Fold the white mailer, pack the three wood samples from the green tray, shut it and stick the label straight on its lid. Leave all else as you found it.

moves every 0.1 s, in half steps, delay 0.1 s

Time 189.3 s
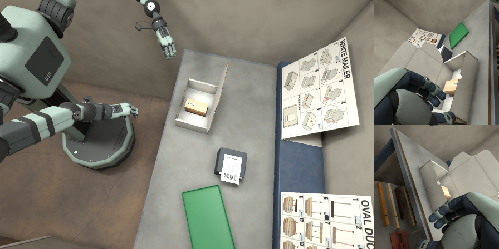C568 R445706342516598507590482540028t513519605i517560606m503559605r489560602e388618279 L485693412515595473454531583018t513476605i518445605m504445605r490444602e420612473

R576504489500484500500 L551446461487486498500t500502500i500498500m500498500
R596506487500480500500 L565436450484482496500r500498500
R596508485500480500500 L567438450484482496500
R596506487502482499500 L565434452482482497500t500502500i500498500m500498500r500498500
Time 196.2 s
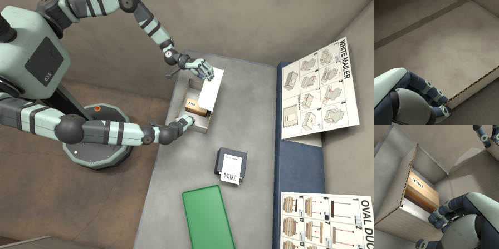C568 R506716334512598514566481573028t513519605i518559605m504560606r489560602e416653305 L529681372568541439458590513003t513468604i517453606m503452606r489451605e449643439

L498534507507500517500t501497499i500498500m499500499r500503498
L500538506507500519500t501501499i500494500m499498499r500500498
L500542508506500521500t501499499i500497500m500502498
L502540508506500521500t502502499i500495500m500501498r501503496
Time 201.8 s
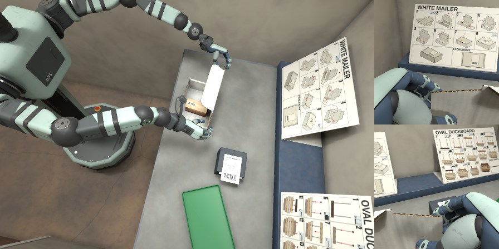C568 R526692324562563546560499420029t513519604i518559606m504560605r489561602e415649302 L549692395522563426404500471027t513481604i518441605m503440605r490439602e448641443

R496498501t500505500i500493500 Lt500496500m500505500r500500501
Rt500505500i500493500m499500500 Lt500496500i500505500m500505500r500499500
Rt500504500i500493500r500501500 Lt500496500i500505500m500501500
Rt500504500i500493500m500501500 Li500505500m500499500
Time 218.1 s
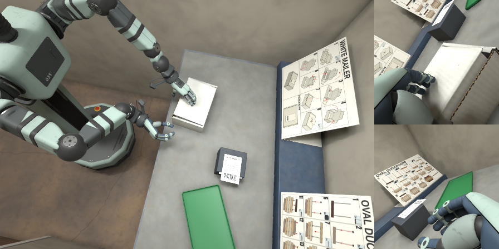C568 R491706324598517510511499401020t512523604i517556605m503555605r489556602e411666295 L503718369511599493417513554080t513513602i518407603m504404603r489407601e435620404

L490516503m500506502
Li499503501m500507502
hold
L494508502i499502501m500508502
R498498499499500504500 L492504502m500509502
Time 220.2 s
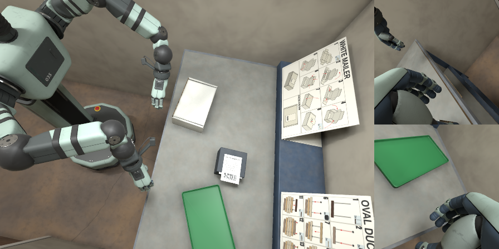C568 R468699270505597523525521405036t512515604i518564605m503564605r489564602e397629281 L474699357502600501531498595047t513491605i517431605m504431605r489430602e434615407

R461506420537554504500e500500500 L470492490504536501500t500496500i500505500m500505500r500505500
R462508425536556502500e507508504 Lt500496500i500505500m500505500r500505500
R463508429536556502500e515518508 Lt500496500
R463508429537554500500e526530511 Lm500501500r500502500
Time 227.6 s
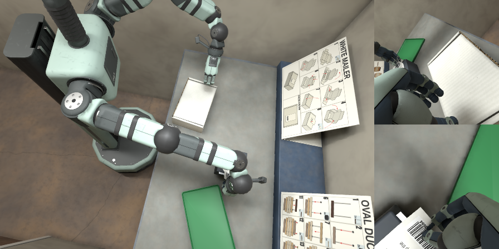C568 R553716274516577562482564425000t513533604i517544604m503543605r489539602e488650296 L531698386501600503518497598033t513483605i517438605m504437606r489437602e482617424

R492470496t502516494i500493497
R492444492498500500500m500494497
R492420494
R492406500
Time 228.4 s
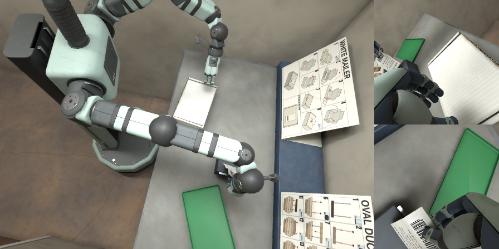C568 R552691272516577562482564425000t513535604i517544604m503542605r489539602e487636298 L531698386501600503518497598033t513483605i517438605m504437606r489437602e482617424

hold
hold
Re506516504
Re510528506
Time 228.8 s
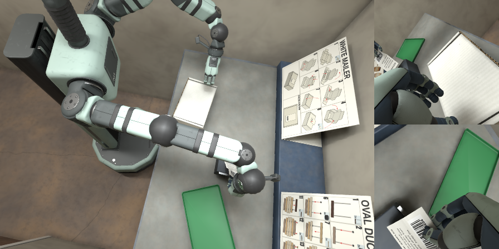C568 R552691272515577562482564425000t513535604i517544604m503542605r489539602e487637298 L531698386501600503518497598033t513483605i517438605m504437606r489437602e482617424

Re512534506
R494498508500492500500 L498500502
R490494520500474500500 L498500500
R485490530500458500500 L498502498
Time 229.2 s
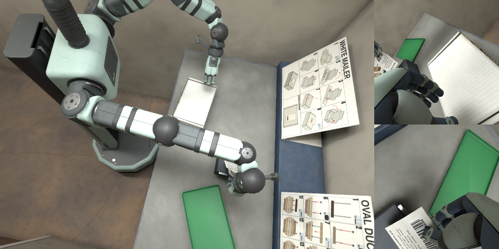C568 R552691273510577563488564424000t513535604i517544604m503542605r489539602e488639300 L531698386500600503518497598033t513483605i517438605m504437606r489437602e482617424

R483488538500450500500 L496502498
R483488542500444498500 L498502498
R483488546500440498500 L498502498
R481488548500436500500 L498502498
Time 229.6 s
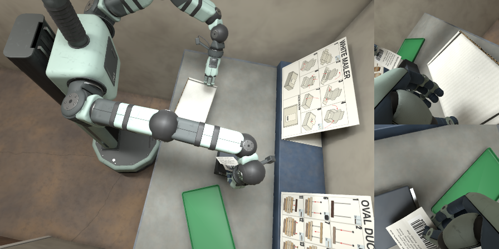C568 R549689281486577562518564425000t513535604i517544604m503542605r489539602e487632301 L531699385500600503518497598033t513483605i517438605m504437606r489437602e482618423

R481488550500434500500 L498502498
R479488554502430500500 L498502498
R479490556502428500500e494474518 L498502498
R477490558500426500500e496476522 L498502498
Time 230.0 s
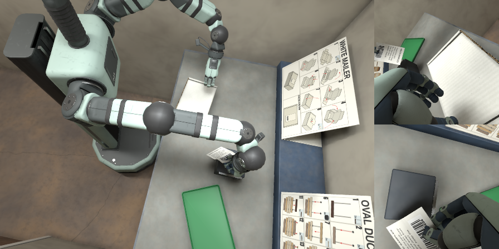C568 R544687291457576549552565444000t513535604i517544604m503542605r489539602e484624303 L532700384501600503518497598033t513483605i517438605m504437606r489437602e483618423

R477490560500424500500 L498502498
R477490562502420500500 L498502498
R475492564502418502500t499513495m501494497 L498502498
R475494564502418502500 L498502498
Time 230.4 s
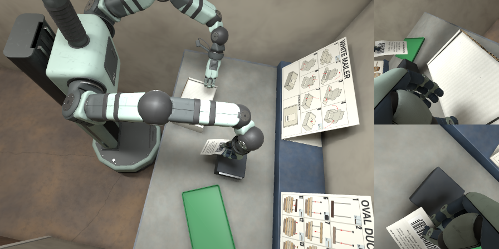C568 R540685303437576518574565482000t513535604i517544604m503542605r489539602e482617308 L532700384501600503518497598033t513483605i517438605m504437606r489437602e483619423

R473496566502418502500 L496504498
R473496566502416502500 L496504498
R471496567502416502500 L498502496
R469500565502416504500 L498502496
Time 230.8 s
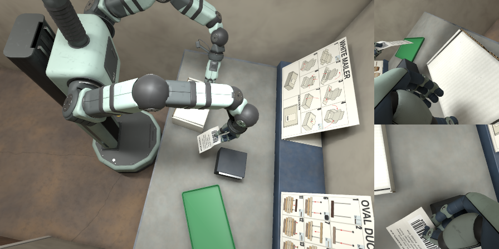C568 R535685315437575480570566527000t513535604i517544604m503542605r489539602e479611315 L532701383501600503518497598033t513483605i517438605m504437606r489437602e483620422

R469502565500414504500
R469504565500414504500 L498502498
R467504565500416504500 L498502498
R465508563498416504500 L498502496
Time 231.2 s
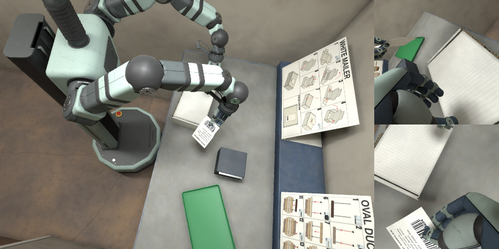C568 R529686327458573446539568562000t513535604i517544604m503542605r489539602e475605325 L532702382500600503518497598033t513483605i517438605m504437606r489437602e484620422

R467510559498416504500 L498500496
R467510557498418504500e481488548 L498502496
R467510557496420504500e481490544 L498502496
R467512555496422504500 L498502496
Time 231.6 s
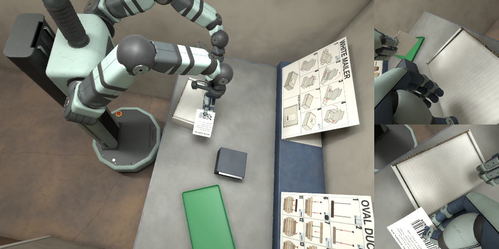C568 R524688339494571430495570571000t513535604i517544604m503542605r489539602e470601336 L532702381501600503518497598033t513483605i517438605m504437606r489437602e484621421

R467514551494424502500 L498502496
R469514549494426502500 L498502496
R469514545496428502500 L496502496
R471514543496430502500e480494524 L496502496
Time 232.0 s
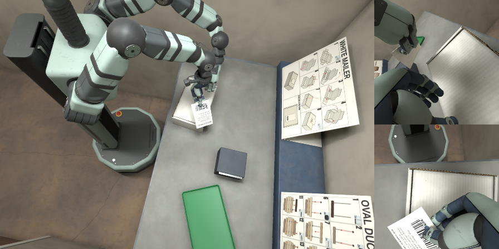C568 R519691350531569434459572556000t513535604i517544604m503542605r489539602e463598346 L532703381501600503518497598033t513483605i517438605m504437606r489437602e484621421

R473516542496434500500e490496506 L498502496
R475514538496438498500e498498498 L500502494
R477514534494440498500e500498498 L500504494
R477512532494444498500t498513494m501494496e502500498
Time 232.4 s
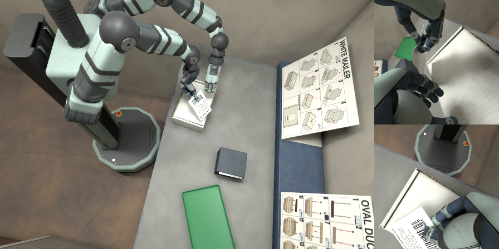C568 R515694358558566453439574529000t513535604i517544604m503542605r489539602e461597346 L533704380500600503518497598033t513483605i517438605m504437606r489437602e484622420

R479512532496448498500e506502494 L498502496
R484508526496458498500e508504492
R490504512498478500500
R496500502500494500500
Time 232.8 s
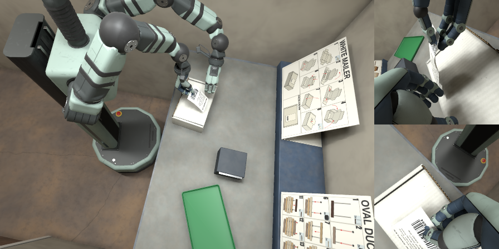C568 R513696364570565470434575508000t512535604i517544604m502542604r489539602e461597345 L533704379501600503518497598033t513483605i517438605m504437606r489437602e485623420

hold
hold
R498498500500500500500
R498500498
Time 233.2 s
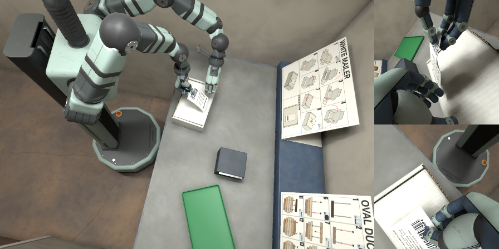C568 R513696364570565470434575509000t512535604i517544604m502542604r489539602e461597345 L533704379501600503518497598033t513483605i517438605m504437606r489437602e485623420

R504508492500502496500
R512518484500506494500
R506526488498504494500
R494532498498502494500 L496500496
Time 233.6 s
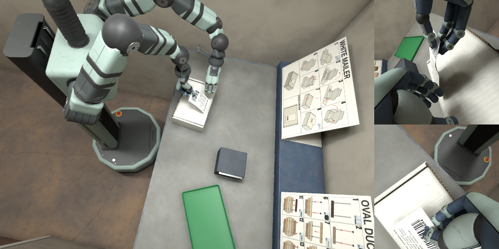C568 R515699362571563468437577510000t512535604i517544604m502542604r489539602e463599346 L533704379501600503518497598033t513483605i517438605m504437606r489437602e485623420

R482534506e520520510 L489502472
R480532508500500496500e528524501 L479506440498500498500
R480532506e526524504 L475510418
R482534504498500496500e526526508 L474512414500500496500
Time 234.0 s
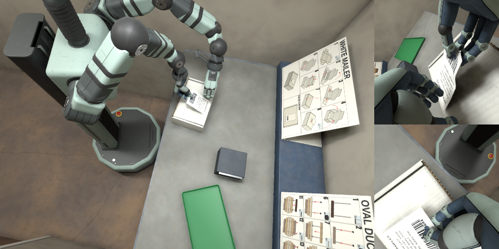C568 R511706364573560467439579509000t512535604i517544604m502542604r489539602e467603347 L530706369501600503518497598033t513483605i517438605m504437606r489437602e483623414

R480534506e528530507 L477528430e499514470
R480532508498500496500e524528508 L483548452e510528490
R486522506 L490552478498500500500e516534504
L496542494e514528508
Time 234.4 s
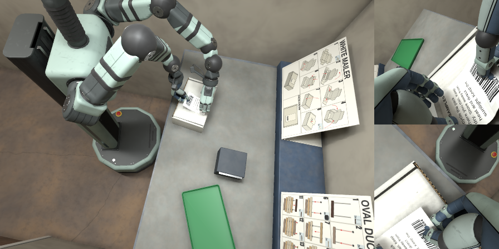C568 R508713365574558467441580508000t512535604i517544604m502542604r489539602e471608349 L527714358502600503518497598033t513483605i517438605m504437606r489437602e484627410

L498524500e508518508
Le506514502
R498500500 L494500504i500498501
L490482506
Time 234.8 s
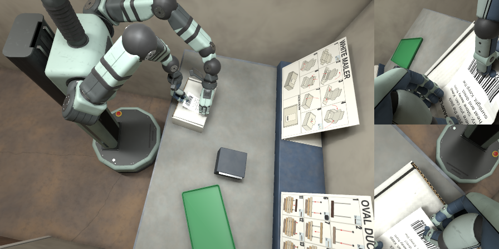C568 R508713365574558466441580508000t512535604i517544604m502542604r489539602e472608349 L526715358503600502518498598033t513484605i517438605m504438605r489437602e485627411

L472476511i501498501
L454482517e482456516
L460512513i500501500e494482514
L480540506e510518502
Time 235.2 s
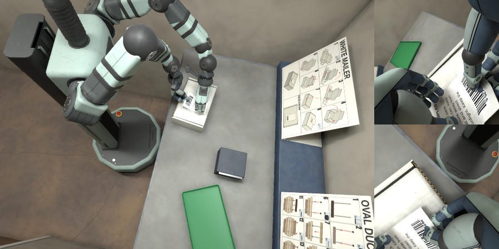C568 R508713365574558467441580508000t512535604i517544604m502542604r489539602e471608349 L520713360503600502518497598034t513484605i518437606m504437606r489437602e482620413

L496540500e514528498
Rt499511496i500493497m502494497 L502526502
Rt500504499i500497499m501497499
Rt501500500i499500500m500499500 L502524506504498500500i499497501
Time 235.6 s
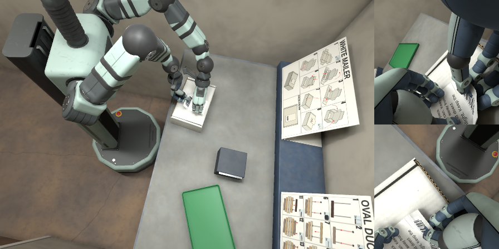C568 R508713365574558466441580508000t512534604i518544605m504543605r489539602e472608349 L519716360503600501519499598033t513485605i518440605m504438605r489437602e483622413

Rt500500499i499501500m499500500r500501500
Rt500500499m499500499r500502500 Li499496501
Rt500499500i500501500m500501499 Lm499498501
Rt500498500i501502499m500502498r500503500 Lt499498500i499495501
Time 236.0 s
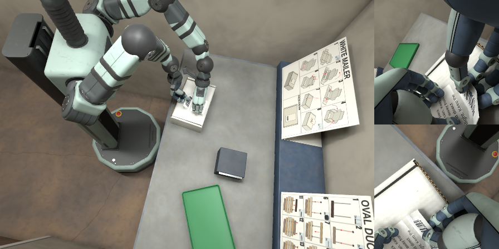C568 R508713365574558466441580508000t512533604i517546605m502545606r489541602e472608349 L519716360503600500519499598033t513485605i518439605m503438605r489437602e483622413

Rt500494500i501506499m500508499r500507500
Ri501507500m500509499
Rt500495501i500506500m500508500r500510500
Ri500503501m501507500 Li500495501
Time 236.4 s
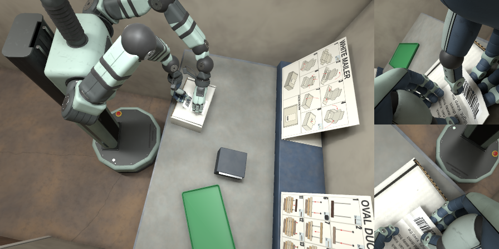C568 R508713365574558466441580509012t512528604i518554605m502551604r489549602e472608349 L519716360503600500519499598033t513484605i518438605m503437605r489437602e483622413

R484502504i500499501e502502498
R468500509m501505501e504504496 Lm500499501
R448498517m501504501e500500504 Li499495501
R432496521i500497499e490494514 Li499494501
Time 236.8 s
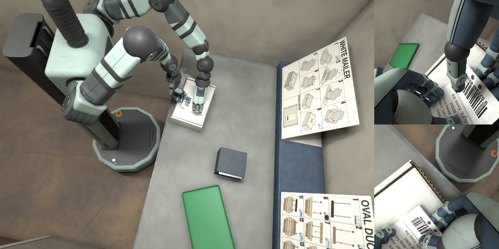C568 R505712366575557466442581509016t512526605i518555606m503554606r489553602e472608348 L519716360502600501519499598033t514484605i519438605m503438605r489437602e483622413

R424482501
R431462467 Lt496500500i498494501
R447450437500504502500t500498500i500498498r500501500
R471454421500510502500t500499500i500499499m500498500 Lt495501499i498498500m500498501
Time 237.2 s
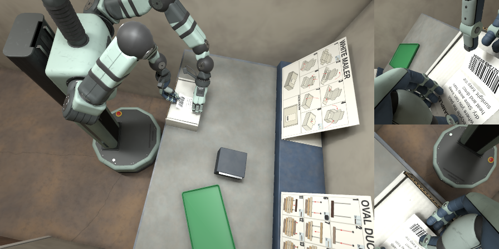C568 R493706361574558466442581509016t512526605i518552605m504557605r489554602e468601343 L519715360503600500519499598033t513482604i518435605m503437605r489437602e483622413

R496468414500516502500t501496500i500505500m499501500r500504500 Lt496502499
R508476410500520502500t501499500i500503501m499499500r500501500 Lt497502500i499499500
R510480410500520500500t500496500i500505500m500503500r500504500 L504526504t499502500i499497500
R510480410500522500500t500499500i500501500m500499500r500501500e487490422 Lt501496500i500501500m500501500
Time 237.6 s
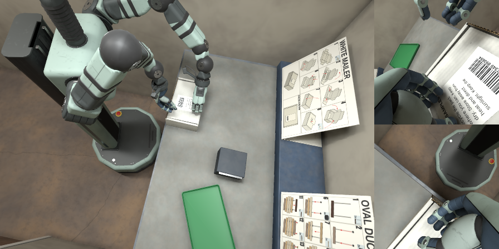C568 R492700343569558457443580516021t513523605i518556605m503557605r489556602e464596327 L519715360503600500519500598034t512483604i518435605m503438605r489437602e483623413

R510480412500522500500t500496500i500503500m500503500r500504500e485494422 Lt502491499i500505500m500502500
R510480410500522500500t500499500i499500500m500501500r501500500 Lt502486498i500508500m500504500
R510480412500520500500t500496500i500503500m500504500r500503500
R510480414498520500500t500494500i500506500m500506500r500506500 Lt501493499m500502500
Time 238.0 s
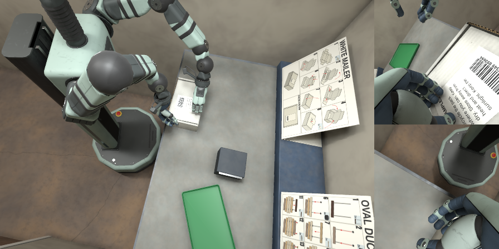C568 R494696324562558448446580525026t512520605i517558605m503559605r490559602e460594311 L519716359503600500519500598020t513472602i518438604m504441604r489437602e483623413

R505486442498514500500t500493500i500507500m500507500r500507500 Lt499510502i499501501m500497501r500501500
R502494478 Lt499513502i499499501m500494501r500500499
Lt499511502r500499500
Lt499511501i499498501m500494501r500499500
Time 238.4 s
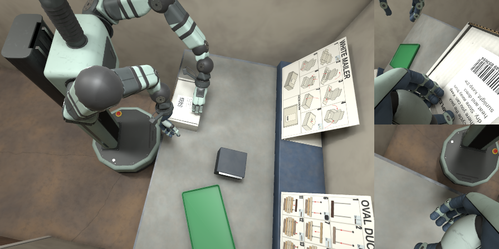C568 R494694316559558444447580528039t512514605i517565605m503566605r490566602e458594305 L519716359503600500519500598026t513477603i518438605m504439604r489437602e483623413

R502500502 Lt499511502
Lt499512502i499499502m500495502
R502500500 Lt500511502
R506500500 Lt500511501i498499501
